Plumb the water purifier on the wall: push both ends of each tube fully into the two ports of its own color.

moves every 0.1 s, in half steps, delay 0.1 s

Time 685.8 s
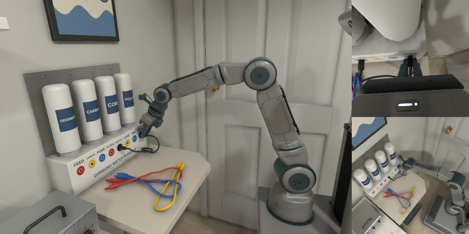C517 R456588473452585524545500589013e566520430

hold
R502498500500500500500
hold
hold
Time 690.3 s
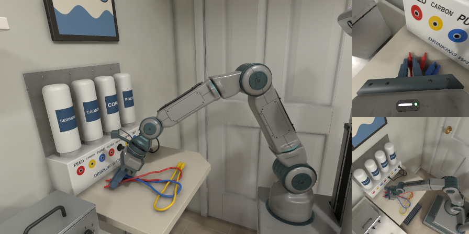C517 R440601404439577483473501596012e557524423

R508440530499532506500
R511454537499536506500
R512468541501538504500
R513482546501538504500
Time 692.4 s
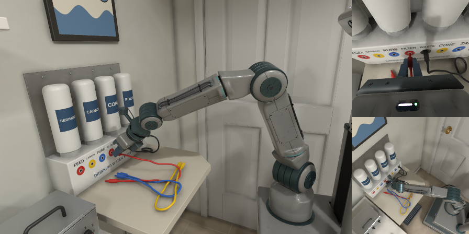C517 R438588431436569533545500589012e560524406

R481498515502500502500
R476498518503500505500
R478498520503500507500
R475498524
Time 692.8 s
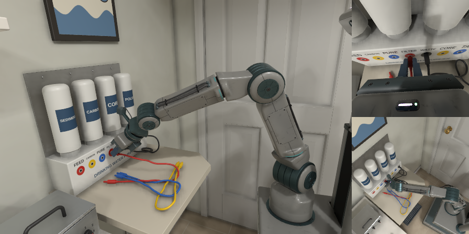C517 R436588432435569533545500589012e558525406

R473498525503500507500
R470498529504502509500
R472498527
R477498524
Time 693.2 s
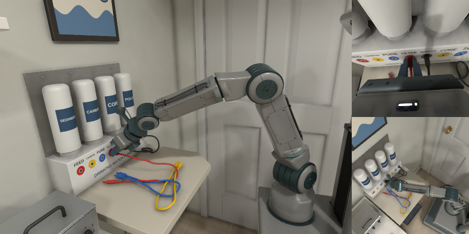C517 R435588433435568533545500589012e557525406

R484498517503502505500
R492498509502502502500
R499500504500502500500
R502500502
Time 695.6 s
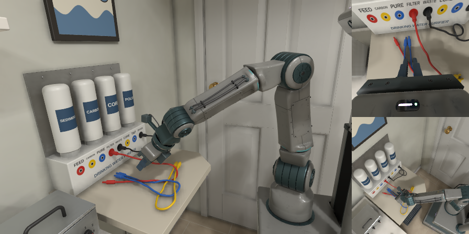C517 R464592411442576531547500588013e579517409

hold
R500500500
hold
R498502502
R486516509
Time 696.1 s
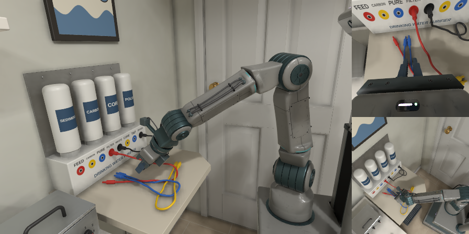C517 R463594412443576531547500588013e577518409

R474532519
R469536520
R474532515
R479528512
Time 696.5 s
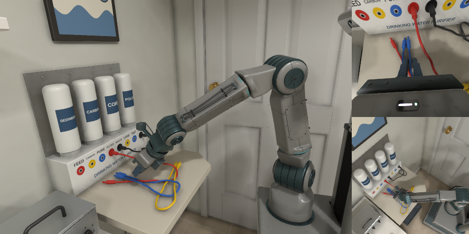C517 R458599415443576531548500588013e572520405

R482524511500500500527
R489514506
hold
hold
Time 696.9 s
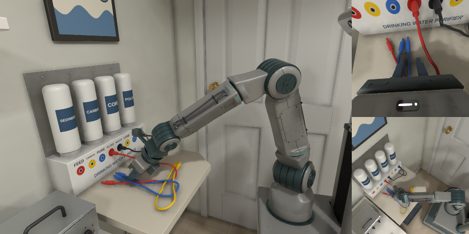C517 R454605417443576531547500588040e567522403

hold
hold
R498500502500500500490
R486500507
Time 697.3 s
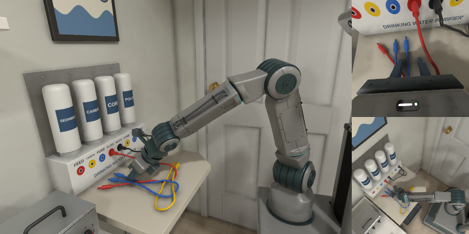C517 R454605417443576531547500588040e567522403

R471500515
R464502519
R464502519
R466502516
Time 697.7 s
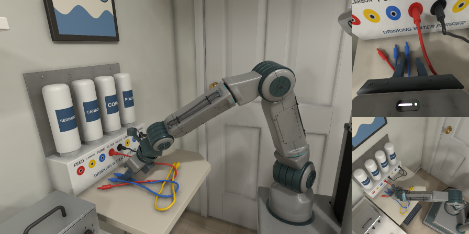C517 R449605419443576531548500588030e563523403

R471504515
R482502509
hold
hold
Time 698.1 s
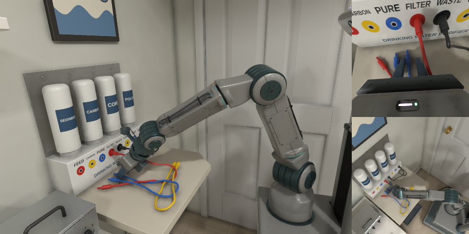C517 R444605422443576531548500588030e558525403

R500502500
hold
R495502503
R493502505500500500470
hold
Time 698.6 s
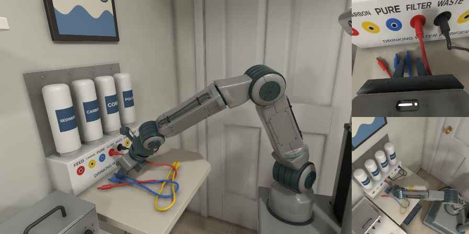C517 R443605422443576531548500588030e558525403

hold
hold
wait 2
R498478500
R498454500
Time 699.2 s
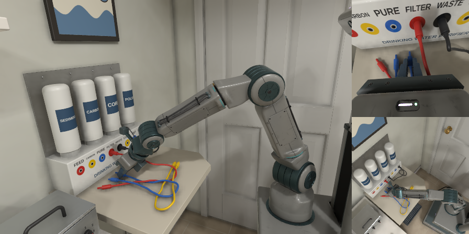C517 R443605423443576531548500588013e557526403

R502426500
R500412500
R493410493500498502500
R485426485502498502500
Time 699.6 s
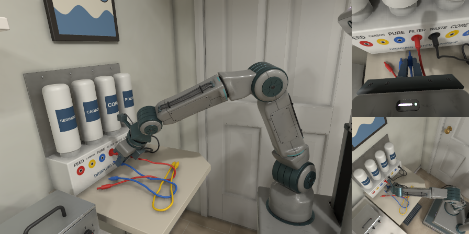C517 R442590422443576531548500588013e561523407

R477472483502498502500
R472520488
R474538499502498500500
R485532503
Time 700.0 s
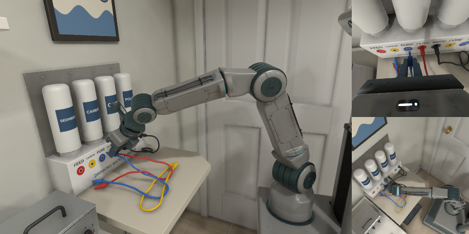C517 R438584419441575530546500589013e559524406

R495516503
hold
R500500500
hold
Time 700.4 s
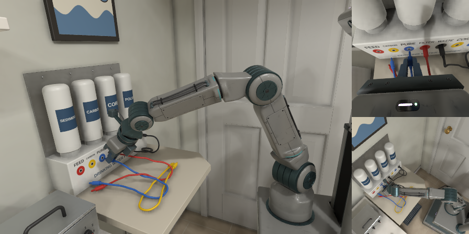C517 R436588420441575531546499589013e556526405

hold
R493498503500500502500
R489498506
R486500507500500502500
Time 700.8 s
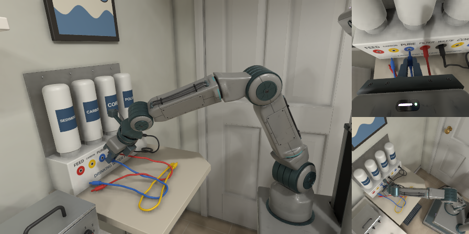C517 R435588420441575531546500589013e556526405

R486500507
R486498509
R483500513502500502500
R480498516
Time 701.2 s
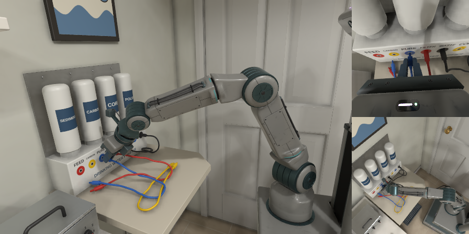C517 R432588421440574530546500589013e553527405

R482498517503500505500
R478498520
R475498522503500507500
R474498525
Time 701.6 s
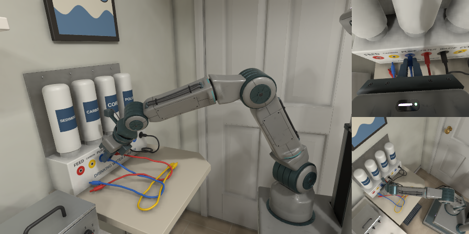C517 R431588422440574530545500589013e552528406

R476498526504500509500
R476498526
R477498524505502507500
R484498517503502505500
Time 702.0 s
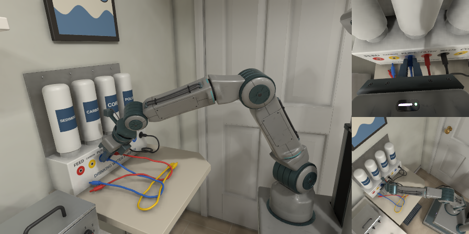C517 R430588422439574530544501590013e552528406

R492500511502502502500
R499500506502502502500
R502500502502502500500
R502500500
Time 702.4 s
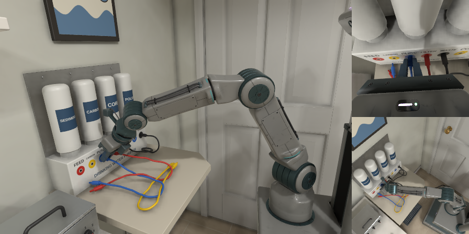C517 R430588422440574530545501589013e552528406

hold
R502500500500500500500
hold
R502500500
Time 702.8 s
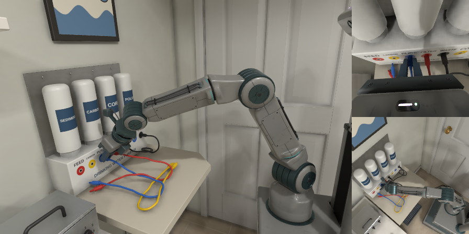C517 R430588422440574530545500589013e552528406

R502500500500502498514
hold
R502496498500500500500
R514480491498498500500
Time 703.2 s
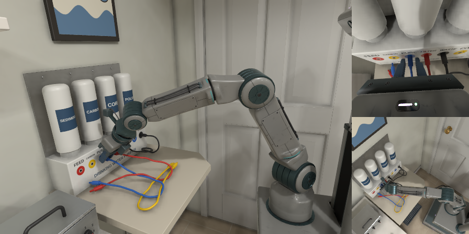C517 R430588422441574530546500589027e552528406

R527466477495494497500
R532468451487488493500
R523486435480482488497
R507512436478480485500
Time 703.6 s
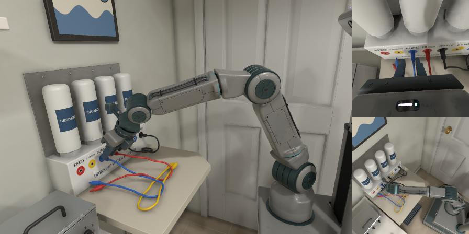C517 R435582416441577524541503591027e557525408

R490532449480480488500
R482540468485486491500
R482534486491492494500
R489518496
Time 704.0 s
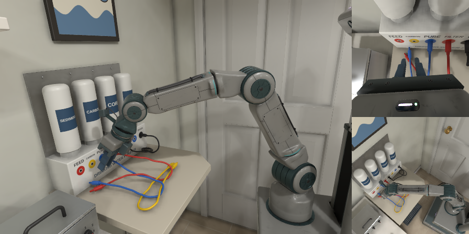C517 R435587405446584505530513595024e553526410

R496506501
hold
hold
R489520504
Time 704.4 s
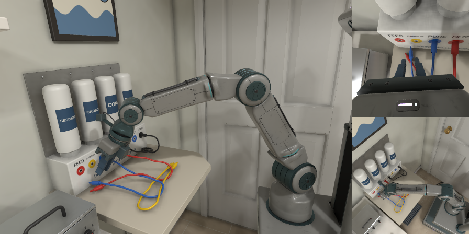C517 R433590405447585503528514595024e551528411

R476538505
R470544506
R477536504502502502500
R481530502
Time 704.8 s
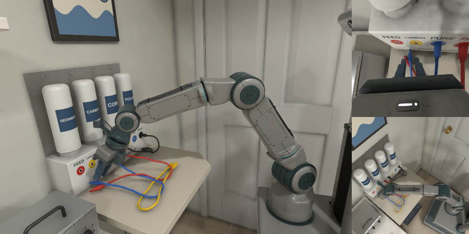C517 R429596406447585503528514595024e546530411

R484526501500500500500
R489516502
hold
hold
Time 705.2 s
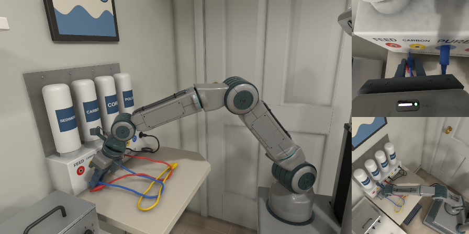C517 R425602406447585504529514595024e542533410

R500500500500500500477
hold
hold
hold
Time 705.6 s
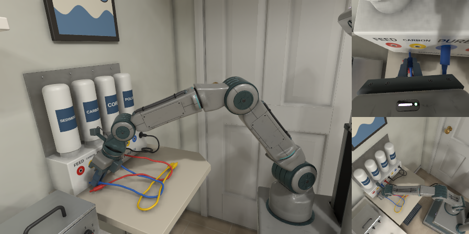C517 R425602406447585504529514595012e542533410

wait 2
R514478501
R529454498
R544430496
R551422500
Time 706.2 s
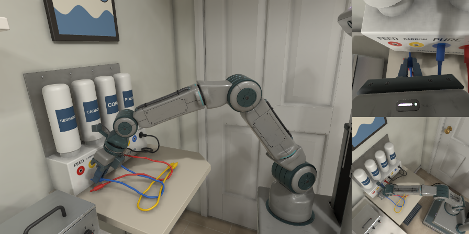C517 R428597406447584504529514595012e546531410

R558426524502502500500
R558440548506506501500
R551466573508508502500
R541488590508508502500
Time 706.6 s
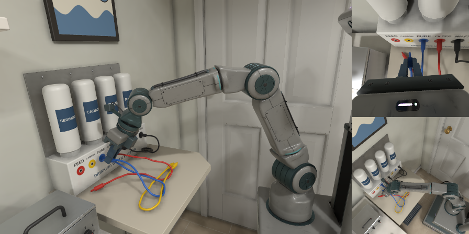C517 R442581413446584507531512594012e562522414

R537498599507508504500
R539498602507510504500
R539498600508510502500
R537500599510510502500
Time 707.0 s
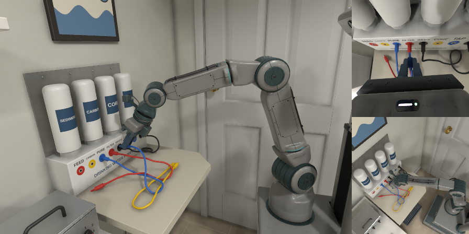C517 R449580431444582515536508593012e568519418

R537500599510510502500
R534502593508508502500
R522518576508506502500
R507534555506506501500
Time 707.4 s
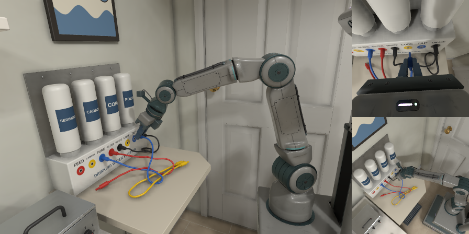C517 R456580453444580523542503590012e574517422

R494538531504504501500
R491532516504502501500
R493518505
hold
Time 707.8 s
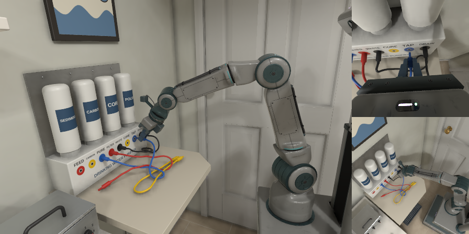C517 R456588461445578528545500589012e571518423

hold
R493498503500500502500
R487498505501500504500
R486500507
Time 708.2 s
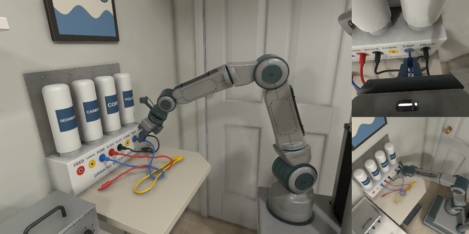C517 R455588461444578528545500589012e570518423

R486500507
R484498509
R484498511502500502500
R481498513
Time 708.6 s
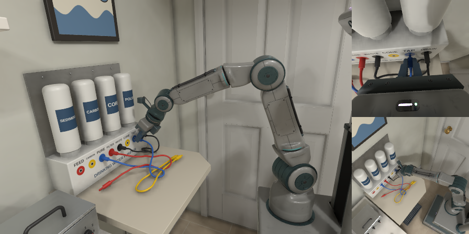C517 R452588462443577529545500589012e568519423

R479498514503500505500
R476498518503500507500
R474498519502500509500
R474498519504500509500e483506495
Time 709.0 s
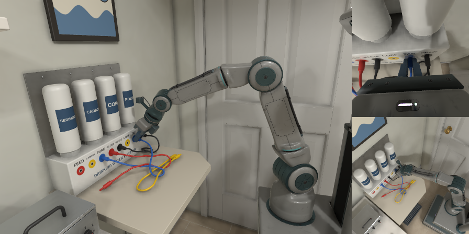C517 R451588463443577529545500589012e566520423

R472498519
R471498521
R473498521
R481498515503500507500
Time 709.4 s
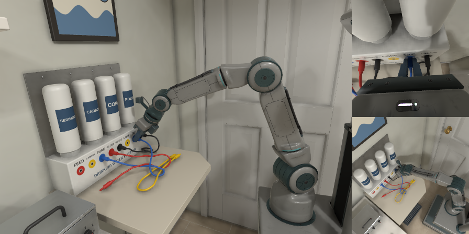C517 R450588463443577529545500589012e564520423

R490498508501502504500
R497498504502502502500
R502500500
R502500500502500502500
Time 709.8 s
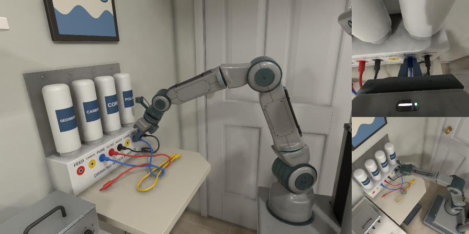C517 R450588463443577529546500589012e565520423

hold
R502498500
hold
R502500500500500500514
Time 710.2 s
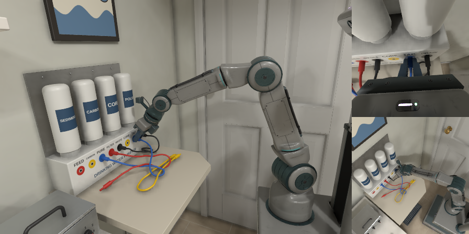C517 R450588463443577529545500589012e566520422

R500500500
hold
hold
R502496500
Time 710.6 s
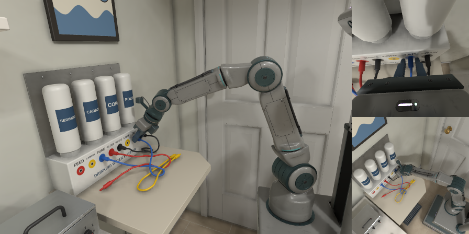C517 R450588463443577529545500589026e566520422

R514480493500496500500
R525466478500490500504
R524462454500482498500
R512468429499472496500
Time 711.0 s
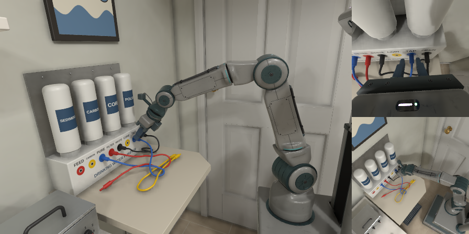C517 R454583460442577526541500591030e570519423

R498482416499466496500
R489494414498466498500
R483502411498466498500
R485502411499466496500
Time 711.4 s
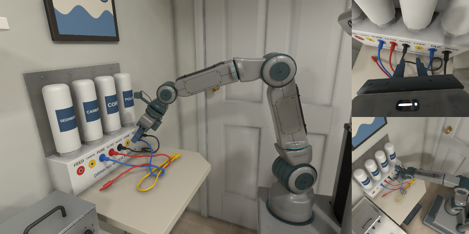C517 R453580441439579510517500599030e575517423

R485506411499466496500
R485510411500466498500
R485516411500464498500
R482524415501466496500
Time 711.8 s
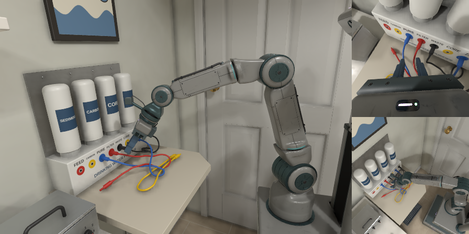C517 R450582422440580495491500600030e572518422

R475536432501470496500
R469546449498474498500
R473542472498482500500
R480530486500490500500
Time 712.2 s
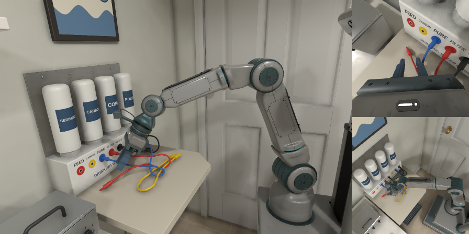C517 R445590408445582482470500595030e564521421

R491514496
hold
hold
R500500500
R498502500500498498496
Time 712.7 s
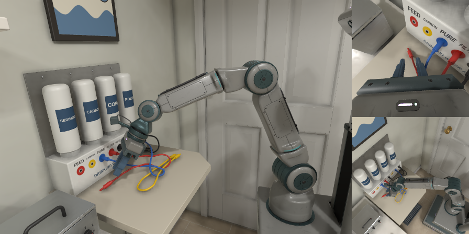C517 R443593407445581481467500595030e560522421

R496504499501492496500
R490508498504486493500
R486512497506480489500
R482516498507474485500
